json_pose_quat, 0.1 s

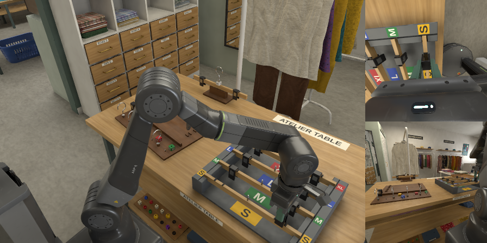R 369 -436 118, 0 0 -100, -100 6 0, 21. Base. Camera -177 -564 834, 59 54 -59, 65 -76 -5
{"arm": {"position": [0.369, -0.436, 0.118], "rotation": [0.001, 0.684, -0.729, -0.002], "gripper": 0.021}, "base": [0.000, 0.000, 0.000]}

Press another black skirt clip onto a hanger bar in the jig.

{"arm": {"position": [0.369, -0.436, 0.102], "gripper": 0.000}}
